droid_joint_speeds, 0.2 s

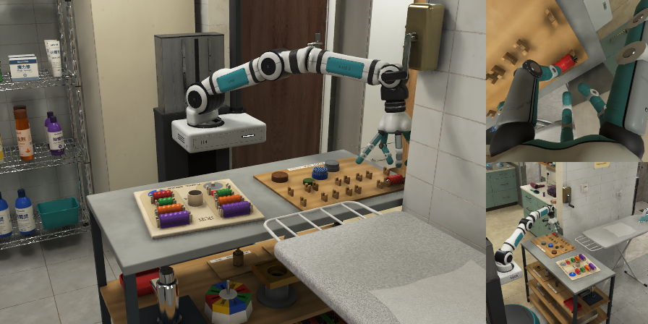R joints -28 58 37 -5 75 28, 754 342 84, 19 0 -98, 98 2 19, 41, tips 0 -29 146, 113 -37 129, 17 23 147, -17 23 146, -113 -37 129. Torso joints 529. Base. Camera 1829 -682 598, -85 40 -34, 43 90 0

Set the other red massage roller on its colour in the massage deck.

[0.00, 0.00, 0.31, -0.01, -0.31, 0.03, 0.74, 0.000, 0.000, 0.000, 0.000, 0.000, 0.000, 0.000, 0.000, 0.000, 0.000, 0.000, 0.000, 0.000, 0.000, 0.000, 0.001, 0.000, 0.000, 0.00]
